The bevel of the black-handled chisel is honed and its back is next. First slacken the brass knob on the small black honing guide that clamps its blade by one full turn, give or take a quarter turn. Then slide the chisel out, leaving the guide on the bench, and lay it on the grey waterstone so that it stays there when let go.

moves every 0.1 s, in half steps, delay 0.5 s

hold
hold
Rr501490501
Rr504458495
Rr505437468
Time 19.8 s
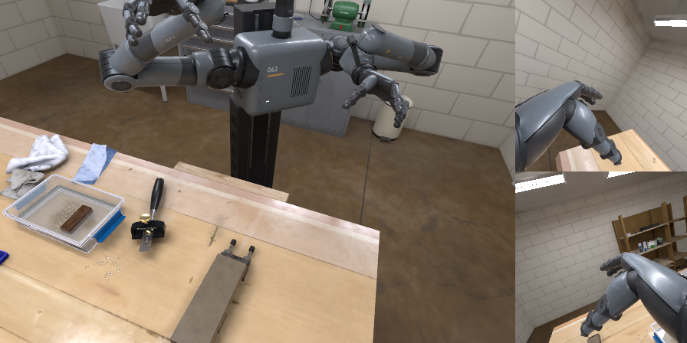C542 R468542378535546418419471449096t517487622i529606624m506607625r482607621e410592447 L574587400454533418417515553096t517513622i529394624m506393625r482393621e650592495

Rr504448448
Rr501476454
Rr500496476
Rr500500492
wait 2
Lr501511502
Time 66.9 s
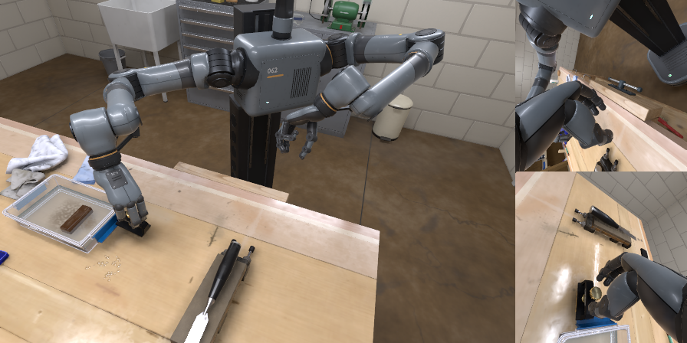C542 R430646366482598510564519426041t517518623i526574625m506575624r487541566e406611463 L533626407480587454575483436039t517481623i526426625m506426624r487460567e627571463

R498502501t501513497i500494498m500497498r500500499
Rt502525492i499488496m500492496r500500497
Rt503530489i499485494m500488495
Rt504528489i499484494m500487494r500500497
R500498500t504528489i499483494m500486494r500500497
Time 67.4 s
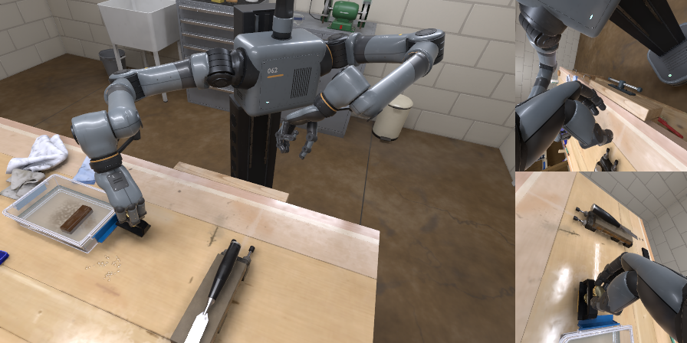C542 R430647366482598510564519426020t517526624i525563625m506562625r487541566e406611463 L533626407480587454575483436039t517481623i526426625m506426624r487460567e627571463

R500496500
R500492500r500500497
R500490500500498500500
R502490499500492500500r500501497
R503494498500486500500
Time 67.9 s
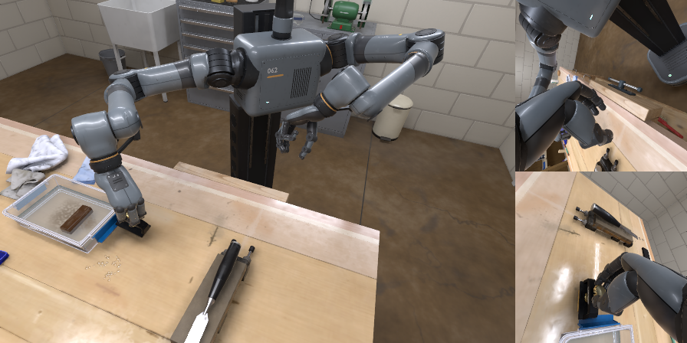C542 R430648366482598510564519426016t516530623i525562625m506562624r487541563e406611464 L533626407480587454575483436039t517481623i526426625m506426624r487460567e627571463

R503500498500490500500
R502504499r500501498
R500504500
R501502502
R501500502
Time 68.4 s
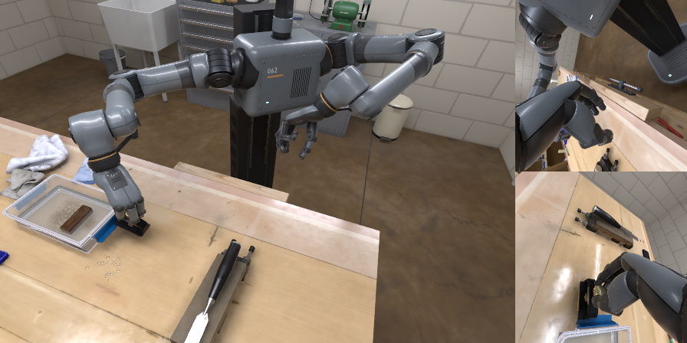C542 R430647366482598509568519429016t516530623i525562625m506562624r487541559e406611463 L533626407480587454575483436039t517481623i526426625m506426624r487460567e627571463

hold
hold
hold
Rt504524492i499485495m500488495
Rt502510497i499494498m500495498
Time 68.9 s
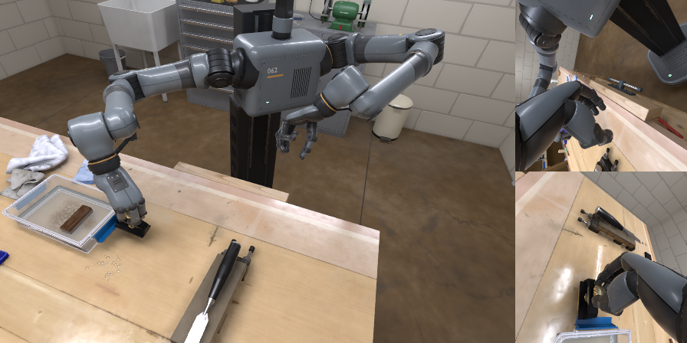C542 R430648366482598509570519431016t516530623i525562625m506562624r486543556e406611462 L533626407480587454575483436039t517481623i526426625m506426624r487460567e627571463

Rt500499500i500501500m500501500
Ri500501500
Rt500499500i500502500m500502500
Rt500499500i500502500m500502500
Rt500496500i500505500m500505500r500500501
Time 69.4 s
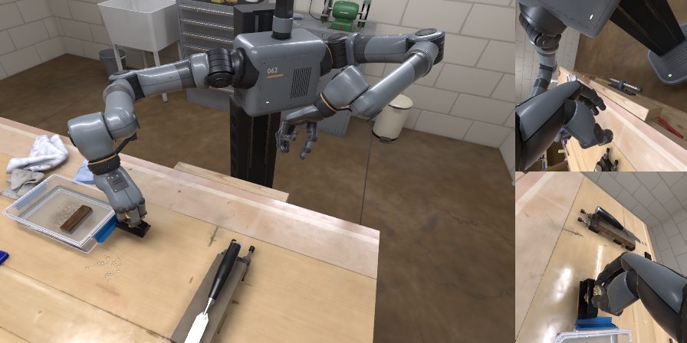C542 R430648366482598509570519431016t516529623i525562625m506562624r486543556e406611462 L533626407480587454575483436039t517481623i526426625m506426624r487460567e627571463

Rt500491500i501509500m500509500r500499505
Rt500493500
Rt500497500r500499505
Rr500499505
Rr500499505
Ri500499499
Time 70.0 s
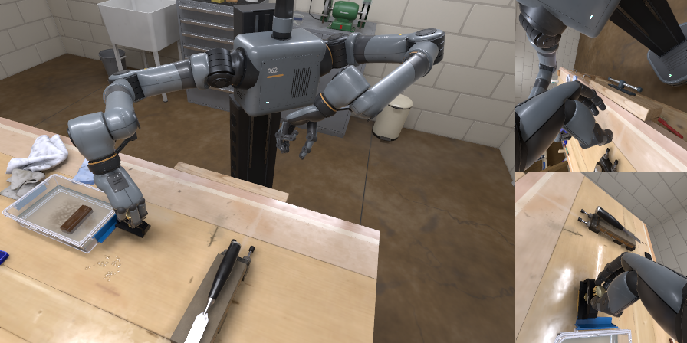C542 R430648366482598509570519431023t516526623i525566625m506565624r486543557e406611462 L533626407480587454575483436039t517481623i526426625m506426624r487460567e627571463

R500496500
R502492499
R504480499
R507466500
R510452497490498500500e498494501
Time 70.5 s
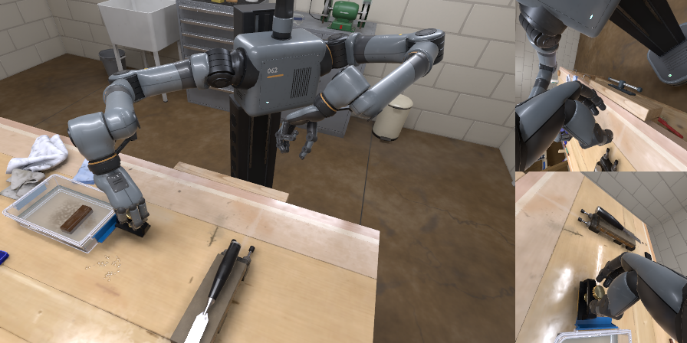C542 R430648366482598509570519431037t516520623i526574625m506573624r487541565e406611462 L533626407480587454575483436039t517481623i526426625m506426624r487460567e627571463

R512440493479496499500e499506511
R520434490470494498500e500514513
R529430482468494497500
R537434476466494496500
R542438470465494497500
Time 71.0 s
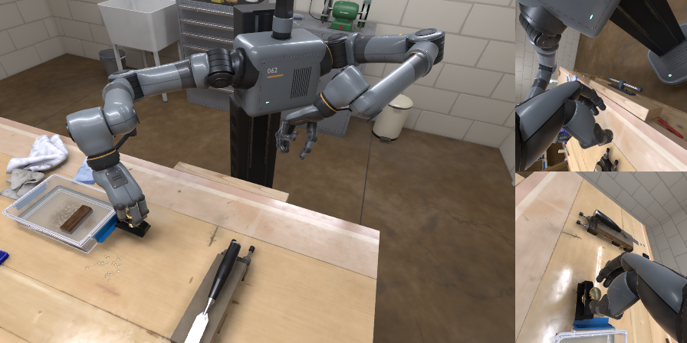C542 R431643365482598509570519431036t516520623i526573624m506573624r487540566e406610461 L533626407480587454575483436039t517481623i526426625m506426624r487460567e627571463

R547442466465492497500
R547446466468492497500
R541452471470494498500
R533464477475496497500
R520480487486498498500
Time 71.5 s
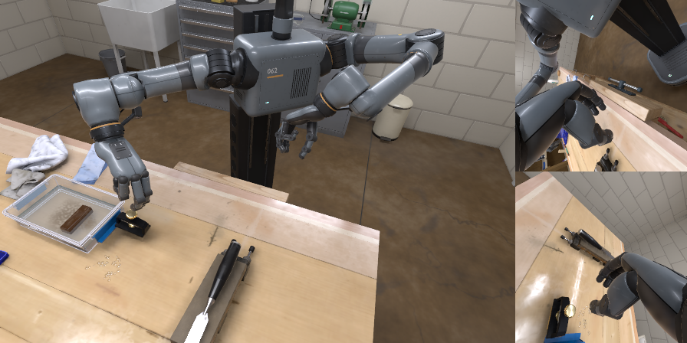C542 R437625360484597481573499432036t516520623i526573624m506573624r487540566e406613463 L533626407480587454575483436039t517481623i526426625m506426624r487460567e627571463

R509494495494500499500
hold
R498500501
hold
hold
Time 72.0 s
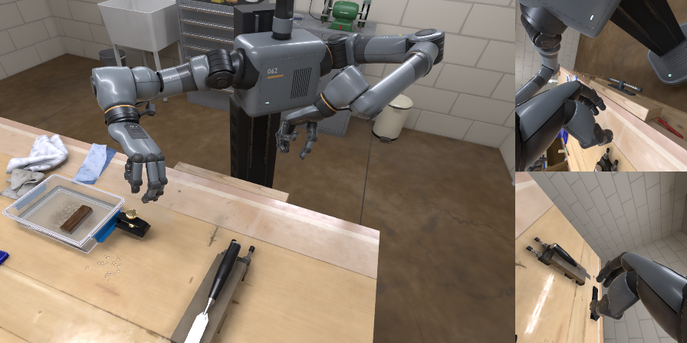C542 R449611351488588453577478440036t516520623i526573624m506573624r487540566e408615459 L533626407480587454575483436039t517481623i526426625m506426624r487460567e627571463

hold
hold
hold
R500500500
Re498492501
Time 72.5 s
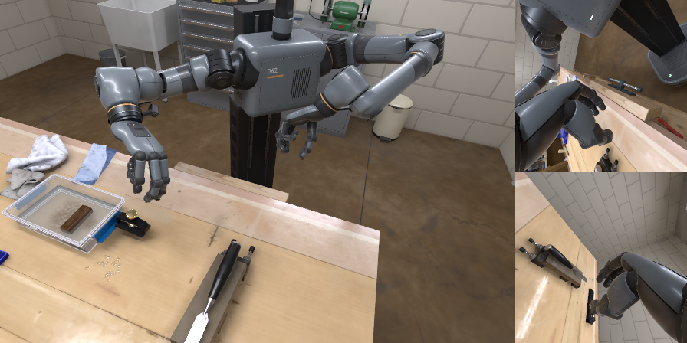C542 R450610350488586451577477440036t516520623i526573624m506573624r487540566e408615459 L533626407480587454575483436039t517481623i526426625m506426624r487460567e627571463

hold
hold
hold
hold
hold
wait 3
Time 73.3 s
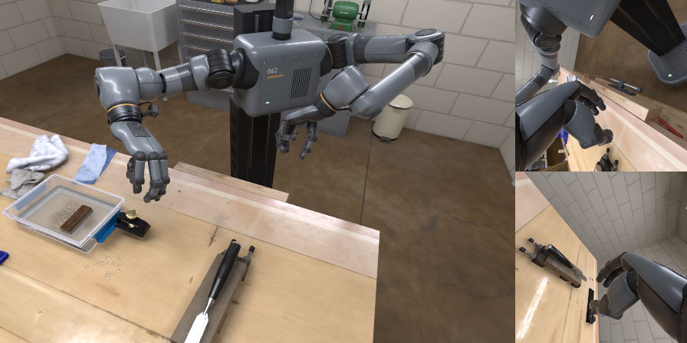C542 R450610350488586451577477440036t516520623i526573624m506573624r487540566e407614459 L533626407480587454575483436039t517481623i526426625m506426624r487460567e627571463

hold
hold
hold
hold
hold
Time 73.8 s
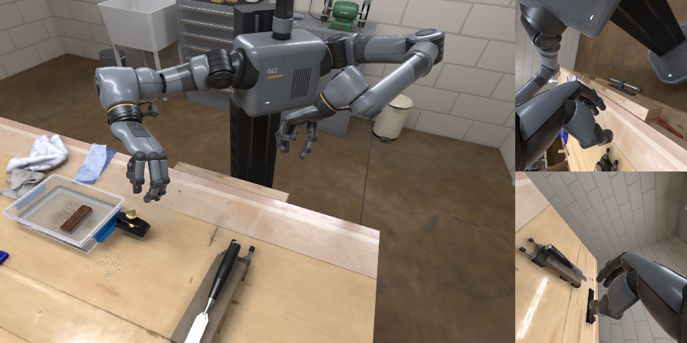C542 R450610350488586451577477440036t516520623i526573624m506573624r487540566e407614459 L533626407480587454575483436039t517481623i526426625m506426624r487460567e627571463

done
